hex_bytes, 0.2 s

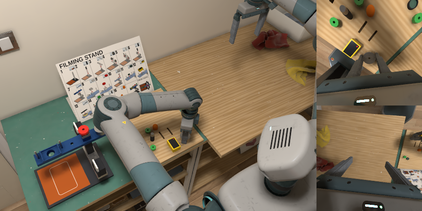R 401 775 1063, 0 100 0, -90 0 -44, 128. L 144 1092 738, 0 100 0, 20 0 98, 46. Camera 1123, 1 76 64, 100 -2 0

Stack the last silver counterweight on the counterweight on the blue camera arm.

80080080080080080000083F7E0729800800800B75
